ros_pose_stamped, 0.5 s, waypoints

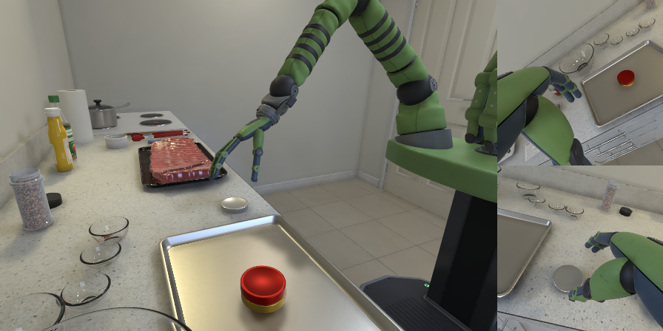R 738 -131 981, 6 34 -94, 99 -11 2, 87, tips 17 43 148, 26 142 130, 6 148 137. L 629 325 1185, 0 0 -100, -100 0 0, 118, tips 15 27 141, 23 -110 144, 6 -110 144. Camera 1015 482 1243, -37 -87 -33, -92 39 1
right_pose: {position: {x: 0.7384, y: -0.1311, z: 0.9813}, orientation: {x: -0.731, y: -0.660, z: -0.137, w: 0.108}}
right_gripper: {position: 0.0874}
right_thumb: {thumb_x: 0.0166, thumb_y: 0.0428, thumb_z: 0.1483}
right_index: {index_x: 0.0255, index_y: 0.1421, index_z: 0.1298}
right_middle: {middle_x: 0.0056, middle_y: 0.1484, middle_z: 0.1367}
left_pose: {position: {x: 0.6294, y: 0.3250, z: 1.1853}, orientation: {x: 0.707, y: -0.707, z: -0.001, w: 0.001}}
left_gripper: {position: 0.1181}
left_thumb: {thumb_x: 0.0151, thumb_y: 0.0275, thumb_z: 0.1409}
left_index: {index_x: 0.0232, index_y: -0.1102, index_z: 0.1438}
left_middle: {middle_x: 0.0061, middle_y: -0.1103, middle_z: 0.1437}

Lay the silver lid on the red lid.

right_pose: {position: {x: 0.7460, y: -0.1058, z: 0.9293}, orientation: {x: -0.731, y: -0.660, z: -0.136, w: 0.108}}
right_gripper: {position: 0.0868}
right_thumb: {thumb_x: 0.0166, thumb_y: 0.0430, thumb_z: 0.1483}
right_index: {index_x: 0.0250, index_y: 0.1419, index_z: 0.1295}
right_middle: {middle_x: 0.0055, middle_y: 0.1475, middle_z: 0.1375}
left_pose: {position: {x: 0.6297, y: 0.3251, z: 1.1852}, orientation: {x: 0.707, y: -0.707, z: 0.000, w: 0.000}}
